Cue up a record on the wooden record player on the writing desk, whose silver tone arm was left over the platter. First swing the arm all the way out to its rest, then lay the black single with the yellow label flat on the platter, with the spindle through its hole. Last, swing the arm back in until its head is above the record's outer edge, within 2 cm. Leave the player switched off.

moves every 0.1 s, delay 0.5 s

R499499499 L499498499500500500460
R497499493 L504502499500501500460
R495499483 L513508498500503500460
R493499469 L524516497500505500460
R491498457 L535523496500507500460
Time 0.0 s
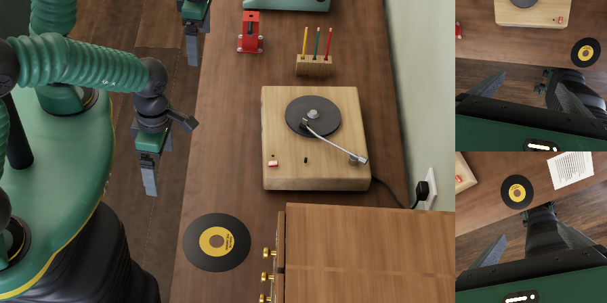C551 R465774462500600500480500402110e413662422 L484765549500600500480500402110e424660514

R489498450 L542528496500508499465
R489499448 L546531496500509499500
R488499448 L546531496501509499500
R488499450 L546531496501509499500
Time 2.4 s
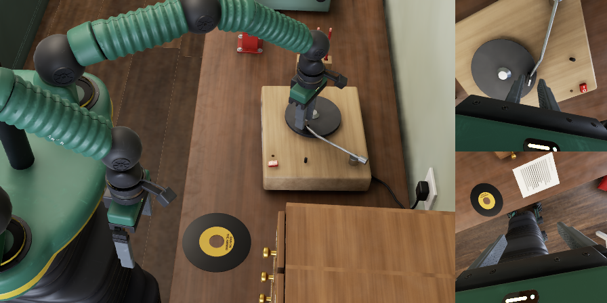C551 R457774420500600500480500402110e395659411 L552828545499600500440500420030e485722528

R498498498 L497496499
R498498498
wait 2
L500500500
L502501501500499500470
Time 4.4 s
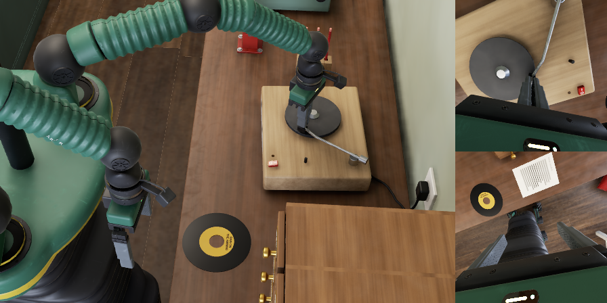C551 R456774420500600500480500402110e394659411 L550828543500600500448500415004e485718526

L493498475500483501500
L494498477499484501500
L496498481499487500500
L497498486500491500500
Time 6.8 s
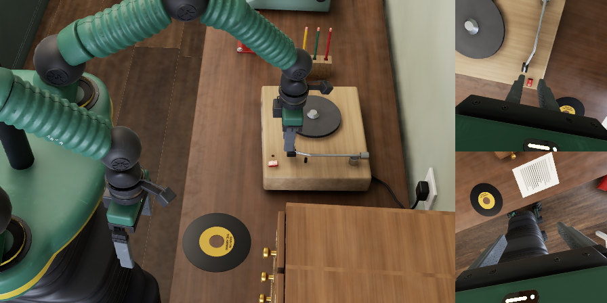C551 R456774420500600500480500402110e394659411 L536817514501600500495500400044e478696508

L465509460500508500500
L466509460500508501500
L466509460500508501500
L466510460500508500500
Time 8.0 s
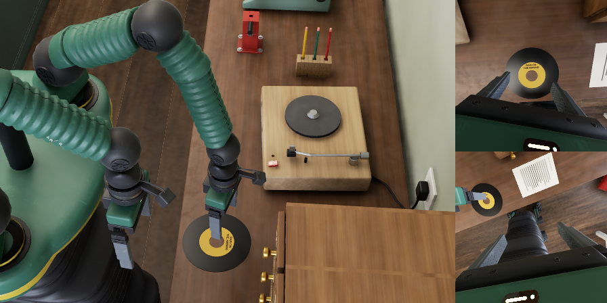C551 R456774419500600500480500402110e394659411 L497832467500600501464501407088e469691480

L496505497
hold
hold
hold
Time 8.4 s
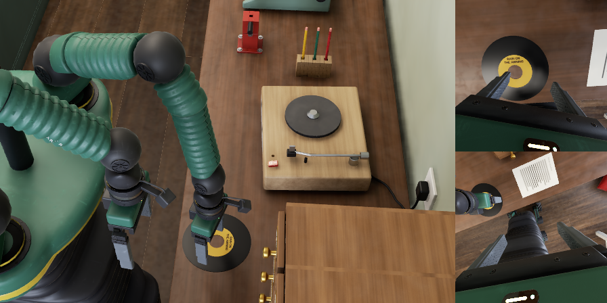C551 R456774419500600500480500402110e394659411 L490845458500600501464501407088e470700469

hold
hold
L500499501
hold
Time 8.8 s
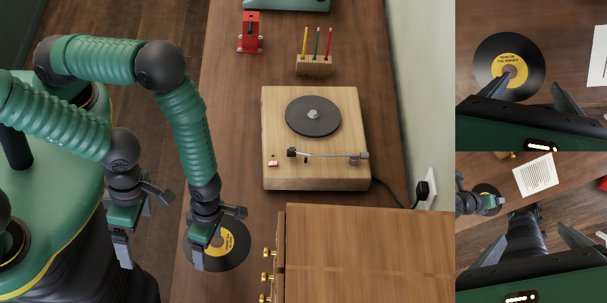C551 R456774419500600500480500402110e394659411 L489847456500600500464500407088e470703467

hold
L499499501
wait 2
L500506501
L500512501
L500515502
L500513501
L500509501
L499506501
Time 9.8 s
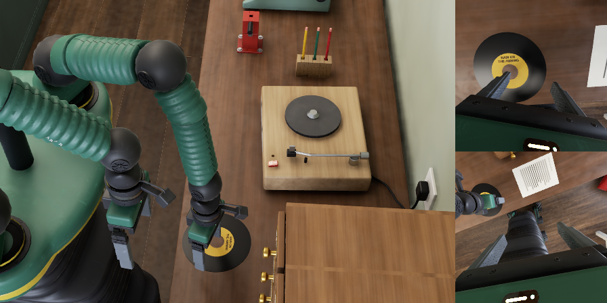C551 R456774419500600500480500402110e394659411 L489847457500600500464500407088e471704467

L499504500
L499504500
hold
hold
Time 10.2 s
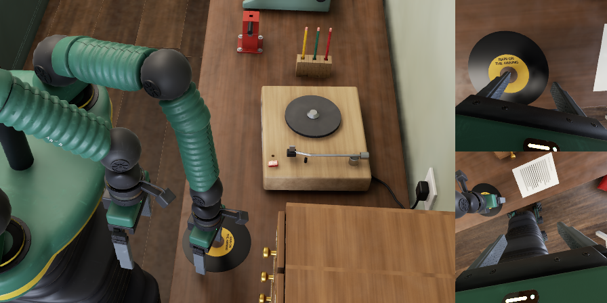C551 R456774419500600500480500402110e394659411 L489853457500600500464500407088e472709467

hold
L500501501500500500479
hold
hold
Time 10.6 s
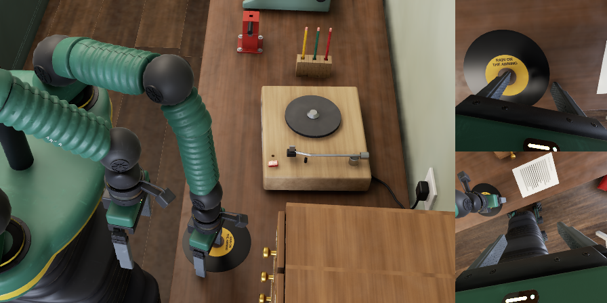C551 R456774419500600500480500402110e394659411 L489856457500600500464500407088e473711466

L499501501
L499500501
L499492501
L500483502
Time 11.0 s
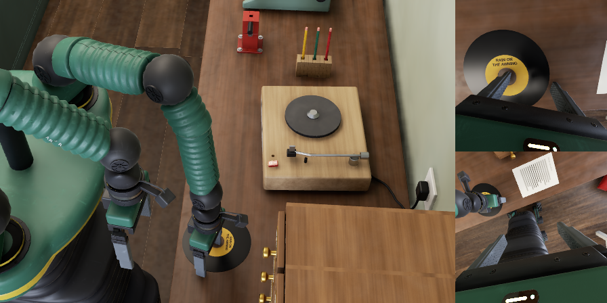C551 R456774419500600500480500402110e394659411 L489856457500600500463500407073e473711466

L502474505
L504470509
L506472510
L505478510
L503487506
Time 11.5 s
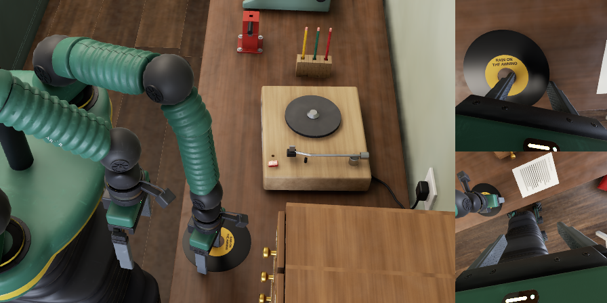C551 R456774419500600500480500402110e394659411 L489854457500600500464500407071e472708467

hold
hold
L500499500
hold
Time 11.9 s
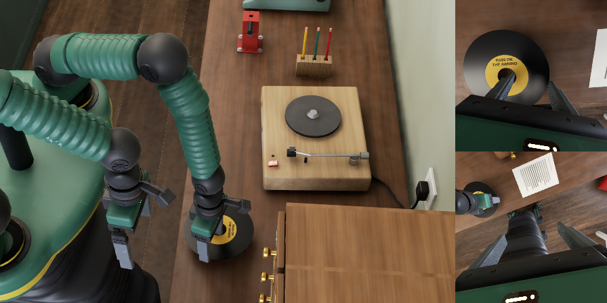C551 R456774419500600500480500402110e394659411 L491844460500600500463500407071e471701471

L502495504500501500500
L506489511500502500500
L512480520499503500500
L517472528499504501500
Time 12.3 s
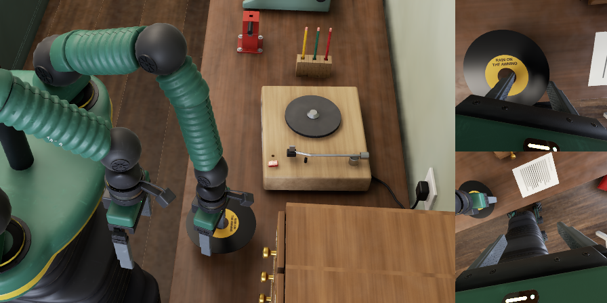C551 R456774419500600500480500402110e394659411 L492841461500600500463500407071e470698473

L521467535499505501500
L523467539499506501500
L525470541499506501500
L527475543499507502500
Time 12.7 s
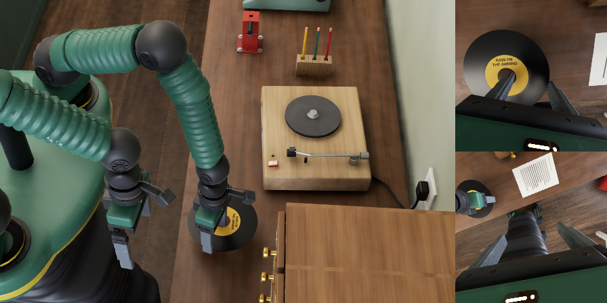C551 R456774419500600500480500402110e394659411 L494838464500600500462500408071e471695477

L528481545499508502500
L530487546498508501500
L530492547498509501500
L530496547498509501500
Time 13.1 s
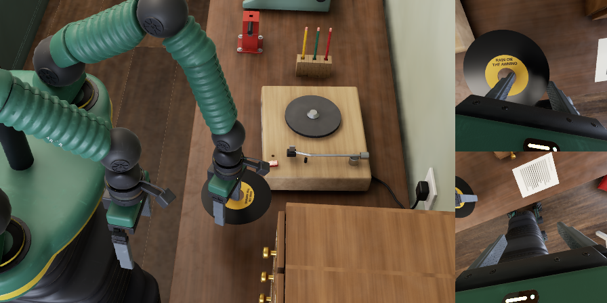C551 R456774419500600500480500402110e394659411 L502827476499600498456498410071e470688490

L530498547498508501500
L530498547499508501500
L530498547499508500500
L529497546499508500500
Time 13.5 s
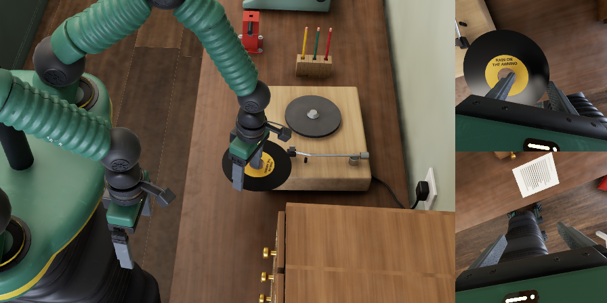C551 R456774419500600500480500402110e394659411 L514819495496600496446495416071e472687507

L529497547499508501500
L530497547499508501500
L529499544499508500500
L526501539499508500500
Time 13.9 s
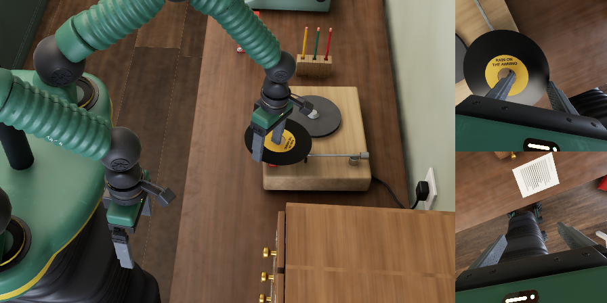C551 R456774420500600500480500402110e394659411 L527818515493600493436490424071e476695520

L520507530499505500500
L514517521500502499500
L509521513
L506519507
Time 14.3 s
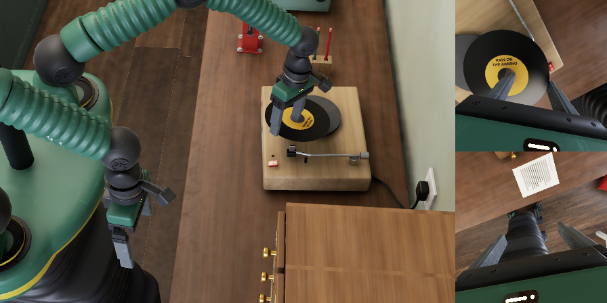C551 R456774420500600500480500402110e394659411 L539818535490599492428487432071e480708531

L503515503
L500512501
L498507500
L498502499
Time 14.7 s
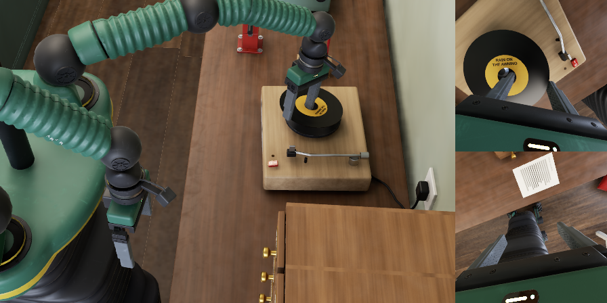C551 R456774420500600500480500402110e394659411 L548822548488599490423485438071e484729535

hold
hold
hold
hold
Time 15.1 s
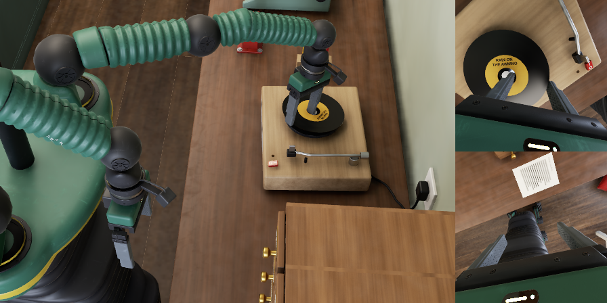C551 R456774420500600500480500402110e394659411 L550830551489599491423486438071e485743533

L497498498500500500510
L497498498500500500508
hold
L498498500
hold
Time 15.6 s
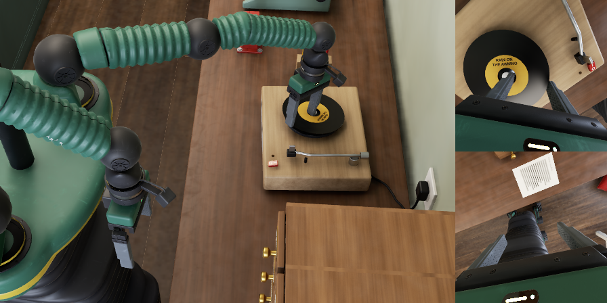C551 R456774420500600500480500402110e394659411 L550831551489599491423486438071e485744533

hold
L498496499
L498488499
L498480498
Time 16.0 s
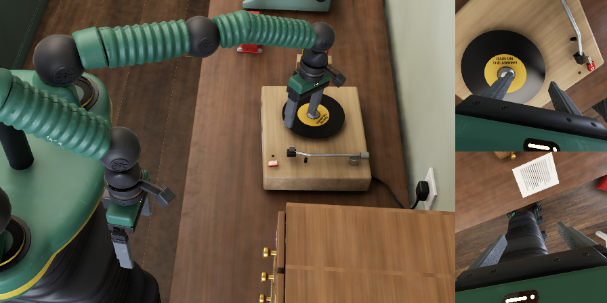C551 R456774420500600500480500402110e394659411 L550831550489599492423486438079e485743533

L497474494500498500500
L495474489500495500460
L494481486502490500460
L494491485502485499460
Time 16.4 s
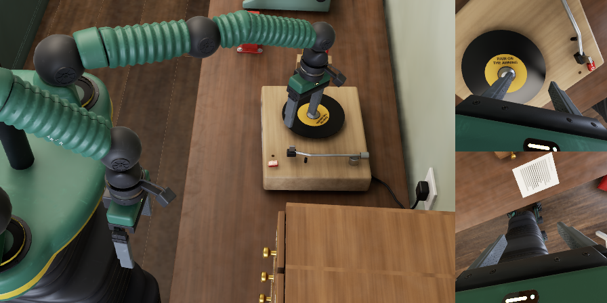C551 R456774420500600500480500402110e394659411 L550830551489599491423486438079e485743533

L495496482502482499468
L494498480502482499500
L494498479503482499500
L493498479503482498500
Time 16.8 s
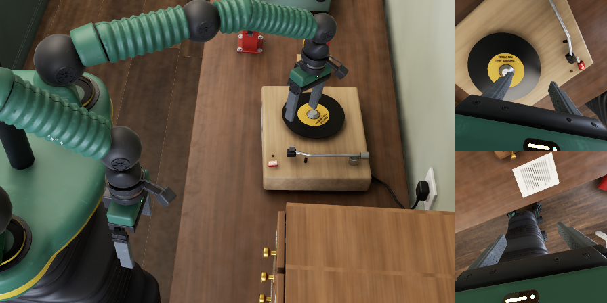C551 R456774420500600500480500402110e394659411 L549821548490599491426487434065e484726534

L493497479503482498500
L493497480503482499500
L494498479502482499500
L494499479502482499500
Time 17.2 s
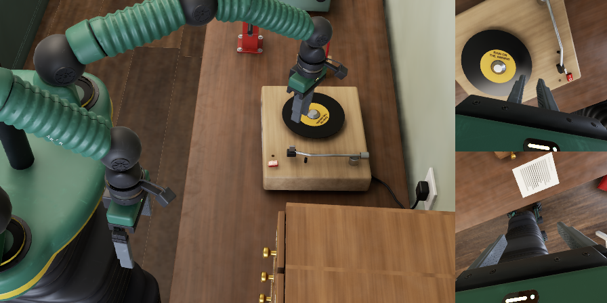C551 R456774420500600500480500402110e394659411 L548820542493599493442490419026e483718532

L494499481503483499500
L494499482503483499500
L494505484502486499500
L496511487501491499500
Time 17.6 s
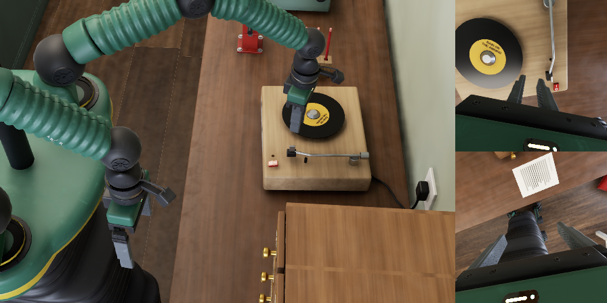C551 R456774420500600500480500402110e394659411 L546820534497600496465495407026e482709526

L497516493501496499500
L498517498
L499511499500500500500
hold
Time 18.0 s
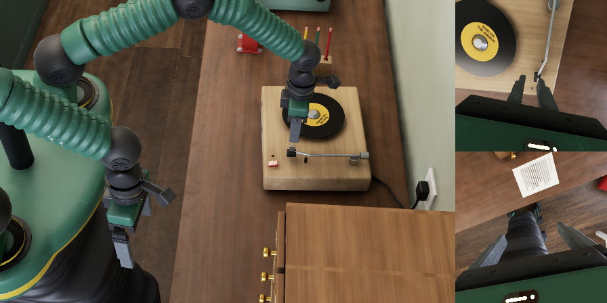C551 R456774420500600500480500402110e394659411 L544820526499600499490499401026e482705519

hold
hold
hold
hold
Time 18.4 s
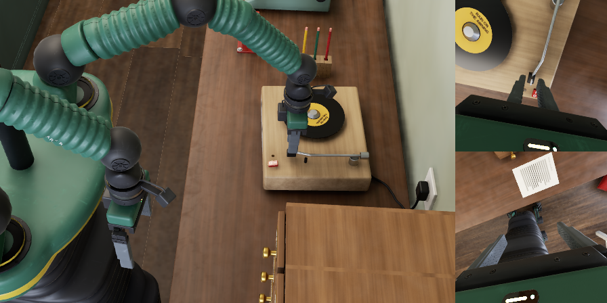C551 R456774420500600500480500402110e394659411 L543827522500600500499500400026e483707516

L499498499
hold
hold
L498498499500500500474
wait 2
L499498499
hold
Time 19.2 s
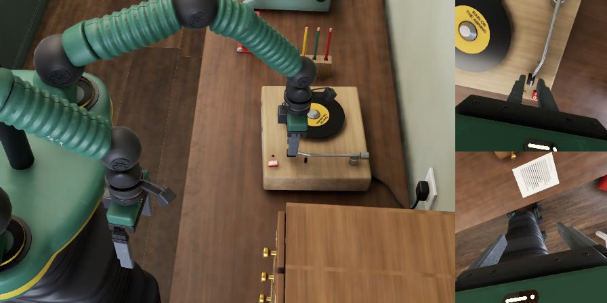C551 R456774420500600500480500402110e394659411 L543828522500600500498500400026e484708516

hold
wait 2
L499498501500502500500
L500498506500505500500
L501498513500510500500
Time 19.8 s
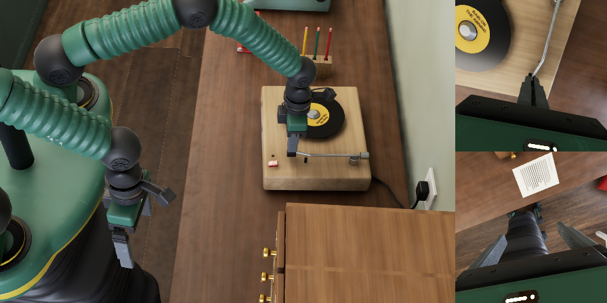C551 R456774420500600500480500402110e394659411 L543828522500600500498500400004e484708516

L503498519500514500500
L504498521500516500500
L506498522500516499500
L507498521500516499500
L508498520500516499500
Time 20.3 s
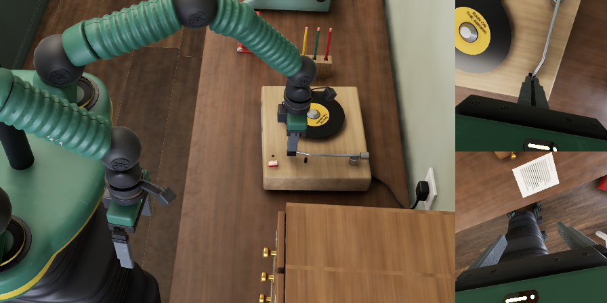C551 R456774420500600500480500402110e394659411 L543828523500600500495500400004e484708517

L508498517500514499500
L507498513500511500500
L504498507500507500500
L501498502
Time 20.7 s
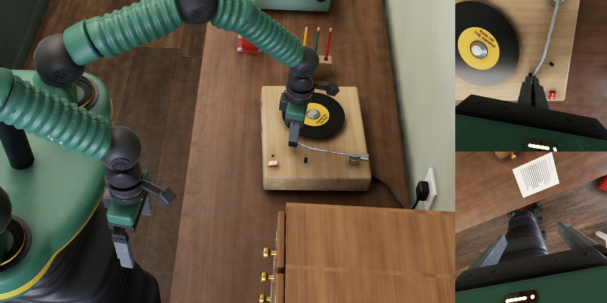C551 R456774420500600500480500402110e394659411 L545828532500600500474500404004e484711523

hold
hold
hold
L499498499500500499518
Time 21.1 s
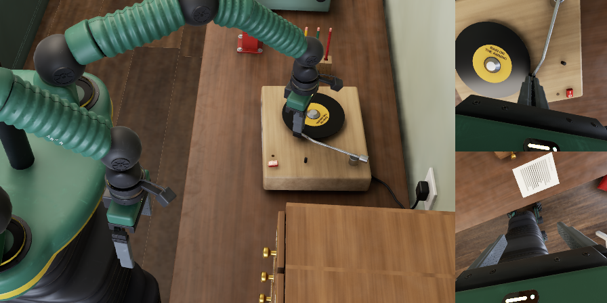C551 R456774420500600500480500402110e394659411 L548828540500600500454499411004e484716528

hold
L499497500
hold
L499496499
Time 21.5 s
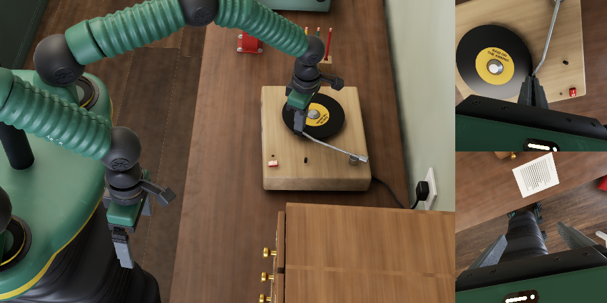C551 R456774420500600500480500402110e394659411 L549828540500600500453500412004e484717528

L498488499
L497477499
L493466498
L486460496500500500540
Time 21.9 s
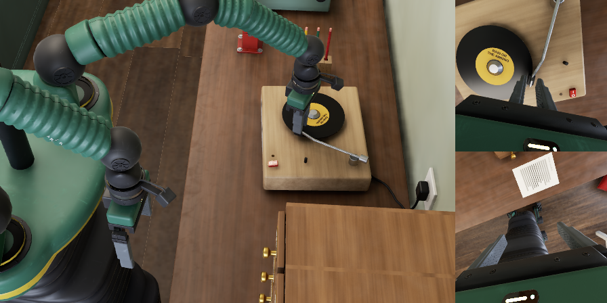C551 R456774420500600500480500402110e394659411 L549828540500600500453500412022e484716528

L473460493500500501540
L462463490500500501540
L457466489500500501540
L458469490500500500540
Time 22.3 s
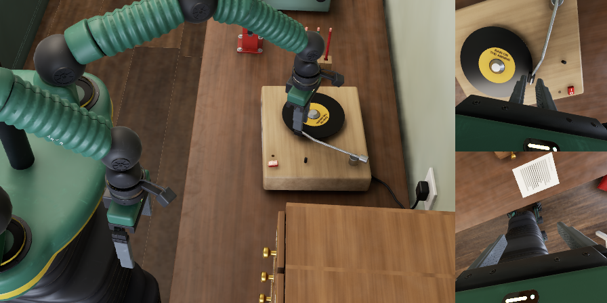C551 R456774420500600500480500402110e394659411 L549824540500600500453500412022e483713528

L466476492500500501540
L476483494500500501530
L487491496
L495496498
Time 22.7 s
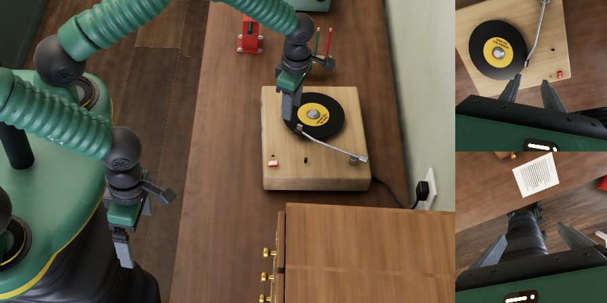C551 R456774420499600500480500402110e394659411 L537807537501600500453500412058e472690526

hold
hold
hold
hold
